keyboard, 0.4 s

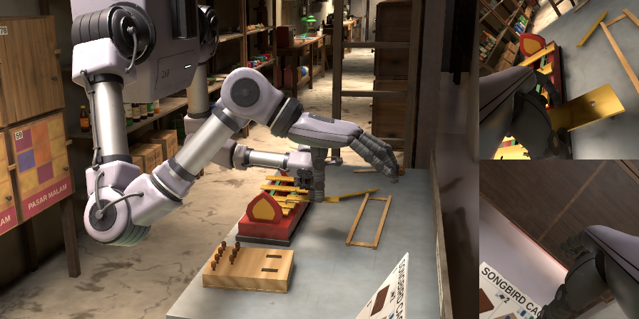R 172 289 818, 34 93 -10, 92 -35 -15, 96, tips 15 -12 123, 26 105 124, 5 106 125, -16 106 122, -40 102 103. L 207 613 1608, 0 100 0, -1 0 -100, 20, tips 14 -22 110, 23 -69 111, 5 -45 62, -12 -43 56, -28 -40 51. Base. Camera 728, -1 29 96, 100 3 0

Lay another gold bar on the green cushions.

L> x15 B -35 67 -0.1
